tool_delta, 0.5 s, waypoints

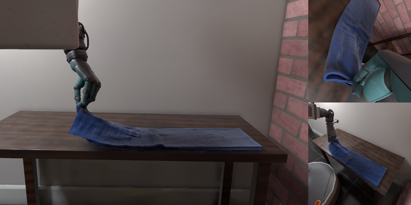R -225 193 776, -32 91 -27, 93 24 -27, 0, tips 18 41 121, 21 56 121, 5 51 120, -13 58 119, -28 75 108. Camera 310, 1 23 97, 100 -3 0

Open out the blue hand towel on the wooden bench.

R507502510500500499501t501508497i499492497m500497499r500500500l500500500
